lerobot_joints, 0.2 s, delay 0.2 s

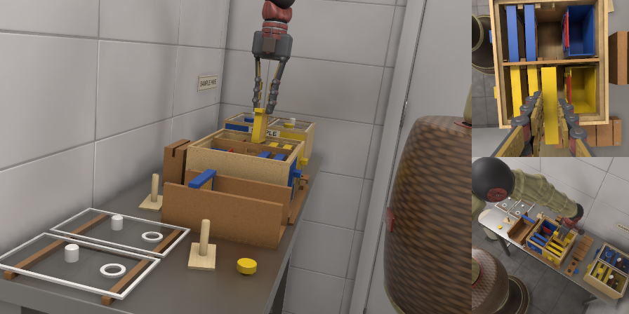R joints 40 21 29 90 8 44 -130, 479 -347 211, 2 11 -99, 99 -11 0, 19. Torso joints 389. Base. Camera 384 802 349, 13 -96 -24, -98 -15 11
{"j1.pos": 40.4, "j2.pos": 21.0, "j3.pos": 28.6, "j4.pos": 89.8, "j5.pos": 7.6, "j6.pos": 43.9, "j7.pos": -129.7, "grip.pos": 15, "t1.pos": 388.5, "forward.pos": 0.0, "left.pos": 0.0, "turn_left.pos": 0.0}

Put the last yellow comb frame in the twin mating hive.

{"j1.pos": 39.5, "j2.pos": 22.6, "j3.pos": 30.0, "j4.pos": 89.6, "j5.pos": 5.5, "j6.pos": 40.1, "j7.pos": -127.4, "grip.pos": 9, "t1.pos": 388.4, "forward.pos": 0.0, "left.pos": 0.0, "turn_left.pos": 0.0}
